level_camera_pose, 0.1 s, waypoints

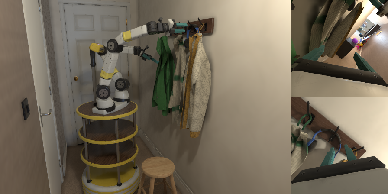R 289 -116 1576, 93 -3 37, 22 -77 -60, 38. L 70 142 1880, 59 32 -74, -66 -33 -67, 110. Camera 1476, 0 25 97, 100 1 0
R572471644593497537522423440038 L518536720559532426434467433110

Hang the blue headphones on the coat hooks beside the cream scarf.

R551478644593498537522423440038
